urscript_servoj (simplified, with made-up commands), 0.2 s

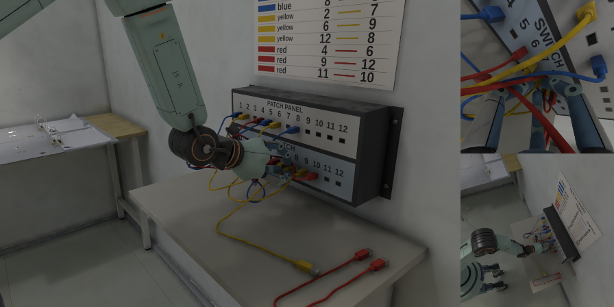R joints 2 41 115 -1 -48 62, 643 -22 119, 90 -2 -43, 19 -88 44, 15, tips 0 -15 146, 14 8 147, -13 8 147. Torso joints 284. Base. Camera 126 -531 414, 55 76 -34, 80 -59 -3
servoj([0.0366, 0.7208, 2.0073, -0.0148, -0.8403, 1.0739])
rq_move(228)
set_thumb([0.000, -0.015, 0.146])
set_index([0.014, 0.008, 0.147])
set_middle([-0.013, 0.008, 0.147])
set_torso([0.284])
set_base([0.000, 0.000, 0.0000])

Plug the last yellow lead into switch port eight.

servoj([0.0365, 0.7216, 2.0054, -0.0151, -0.8396, 1.0741])
rq_move(244)
set_thumb([0.000, -0.010, 0.146])
set_index([0.009, 0.005, 0.147])
set_middle([-0.009, 0.005, 0.147])
